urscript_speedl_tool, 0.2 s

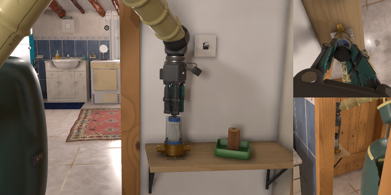R 93 208 945, 0 100 0, -44 0 -90, 32. Camera 1194, 0 18 98, 100 0 0

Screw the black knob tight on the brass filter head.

speedl(in_tool([-0.001, -0.002, 0.004, -0.03, 0.01, -0.05]), a=5)
rq_move(153)
